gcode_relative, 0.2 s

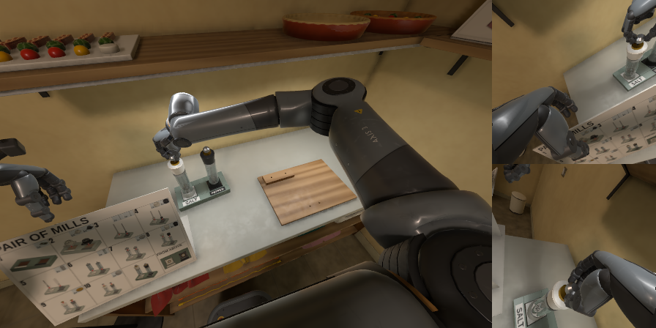R 606 115 271, 1 0 -100, 64 77 1, 18, tips 17 30 123, 25 65 124, 6 63 125, -14 43 56. L 433 356 337, -34 -9 -94, -90 -26 35, 59, tips 17 -9 124, 27 -85 125, 6 -85 125, -16 -85 121. Base. Head -16 47. Camera 127 -22 683, 66 -19 -73, -28 -96 0

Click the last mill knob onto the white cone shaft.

T1 G91 G1 X0.1 Y0.3 Z1.4 A0.0 B0.0 C0.0 S2.9
T2 G91 G1 X0.0 Y0.0 Z0.0 A0.0 B0.0 C0.0 S59.8
